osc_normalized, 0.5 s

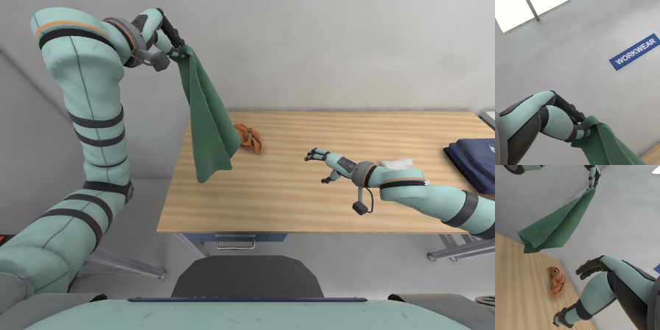R 385 -206 1087, 36 30 -88, 68 57 47, 70, tips 12 -2 104, 18 81 105, 3 80 106. L 506 143 1368, 62 -33 -72, -76 -2 -65, 1, tips 14 -28 106, 20 -42 105, 2 -41 106. Base. Head 0 53. Camera 72 -1 1529, 60 0 -80, 0 -100 0

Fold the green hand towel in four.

[0.002, 0.015, 0.004, 0.001, 0.002, 0.000, -0.72, 0.000, 0.000, 0.000, 0.000, 0.000, 0.000, 0.000, 0.000, 0.000, -0.001, 0.022, 0.001, -0.004, 0.005, 0.001, 1.00, 0.000, 0.000, 0.000, 0.000, 0.000, 0.000, 0.000, 0.000, 0.000, -0.012, -0.316, 0.000, 0.000, 0.000]
